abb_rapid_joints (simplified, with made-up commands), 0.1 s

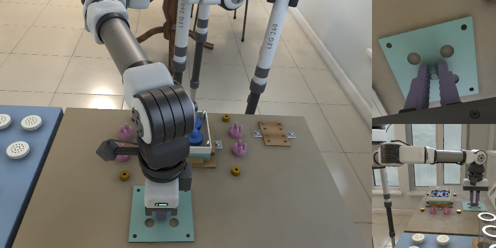R joints 36 99 -96 84 -80 85 -65, 819 59 17, 0 1 -100, -93 -37 0, 13. Torso joints 515. Base. Camera 1074 155 489, -70 -19 -69, -33 94 8
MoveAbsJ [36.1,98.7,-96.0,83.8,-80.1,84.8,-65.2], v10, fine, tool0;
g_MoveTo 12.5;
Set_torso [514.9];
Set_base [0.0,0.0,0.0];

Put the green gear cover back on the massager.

MoveAbsJ [36.2,99.0,-95.6,83.8,-79.8,85.2,-65.2], v20, fine, tool0;
g_MoveTo 7.9;
Set_base [0.1,0.0,0.0];
